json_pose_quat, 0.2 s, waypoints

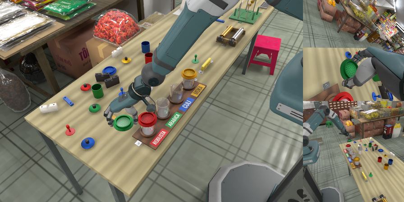R 524 438 121, 2 2 -100, 75 67 3, 70, tips 15 4 124, 24 89 125, 6 89 125. Base. Camera 65 754 775, 49 -50 -71, -75 -66 -5
{"arm": {"position": [0.524, 0.438, 0.121], "rotation": [0.004, 0.408, 0.913, 0.012], "gripper": 0.070, "thumb": [0.015, 0.004, 0.124], "index": [0.024, 0.089, 0.125], "middle": [0.006, 0.089, 0.125]}, "base": [0.000, 0.000, 0.000]}

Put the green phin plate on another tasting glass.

{"arm": {"position": [0.529, 0.382, 0.138], "rotation": [0.006, 0.442, 0.897, 0.006], "gripper": 0.054, "thumb": [0.016, 0.020, 0.124], "index": [0.023, 0.081, 0.125], "middle": [0.006, 0.081, 0.124]}}
